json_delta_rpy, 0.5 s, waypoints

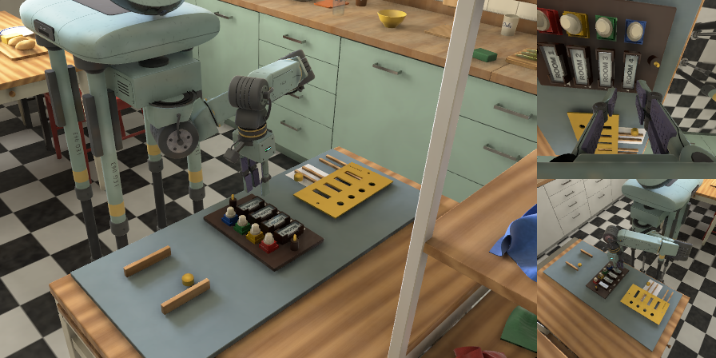R 534 29 94, -2 13 -99, -99 -10 0, 31. Base. Camera 1330 -679 770, -62 58 -53, 67 74 1

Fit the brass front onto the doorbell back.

{"arm": {"position": {"x": 27.8, "y": 115.0, "z": 12.4}, "rotation": {"roll": -3.3, "pitch": -0.3, "yaw": 42.2}}, "base": {"forward": -0.1, "left": 0.2, "turn_left": 0.0}}
